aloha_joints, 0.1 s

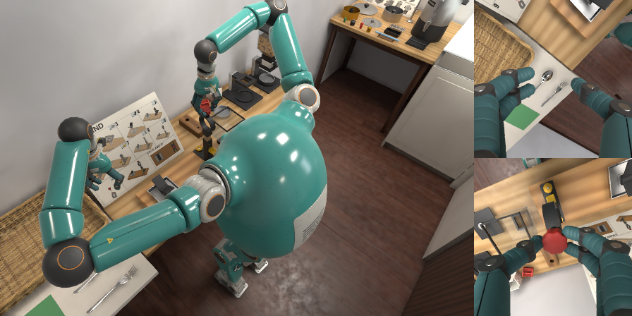R joints 132 56 -87 122 123 -78 15, 309 -51 320, 0 2 -100, 27 96 2, 22, tips 0 -19 145, 12 19 146, -12 20 146. L joints -8 104 42 123 -66 100 -102, 295 384 303, 1 0 -100, -79 -61 0, 44, tips 0 31 146, 12 -30 147, -12 -30 147. Torso joints 469. Base. Camera -299 487 1059, 40 -48 -79, -73 -68 4
[-0.141, 1.809, 0.739, 2.152, -1.156, 1.746, -1.781, 0.35, 0.000, 0.031, 0.146, 0.012, -0.030, 0.147, -0.012, -0.030, 0.147, 2.309, 0.982, -1.520, 2.135, 2.146, -1.353, 0.257, 0.17, 0.000, -0.019, 0.145, 0.012, 0.019, 0.146, -0.012, 0.020, 0.146, 0.469, 0.000, 0.000, 0.000]

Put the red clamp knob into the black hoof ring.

[-0.140, 1.808, 0.741, 2.153, -1.156, 1.747, -1.780, 0.35, 0.000, 0.031, 0.146, 0.012, -0.030, 0.147, -0.012, -0.030, 0.147, 2.392, 0.980, -1.609, 2.143, 2.177, -1.293, 0.704, 0.06, 0.000, 0.002, 0.136, 0.012, 0.003, 0.139, -0.012, 0.004, 0.140, 0.469, 0.000, 0.000, 0.000]
